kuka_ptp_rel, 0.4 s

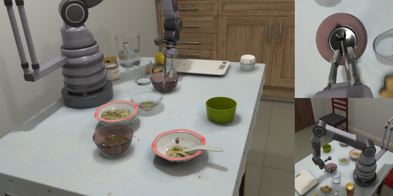R joints -43 57 115 -36 31 -10, 276 179 55, -2 -43 -90, -100 4 0, 17. Camera 707 -940 524, -39 82 -43, 92 39 -8

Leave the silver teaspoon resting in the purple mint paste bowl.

PTP_REL {A1 -0.18, A2 -2.32, A3 0.56, A4 1.75, A5 1.46, A6 -1.86}
